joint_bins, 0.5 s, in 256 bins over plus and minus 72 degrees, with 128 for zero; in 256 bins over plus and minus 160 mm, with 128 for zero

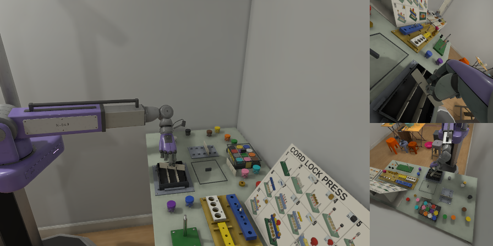R joints -29 86 147 -36 -93 101, 648 201 887, 0 0 -100, 31 -95 0, 0, tips 16 44 121, 23 60 122, 6 53 123, -8 28 64, -17 31 56. Torso joints 632. Base. Camera 823 -731 1539, -11 90 -43, 99 13 1

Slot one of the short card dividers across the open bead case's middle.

125 126 114 117 138 113 0 128 128 128 128 128 128 128 128 128 128 128 128 128 128 128 128 128 128 128
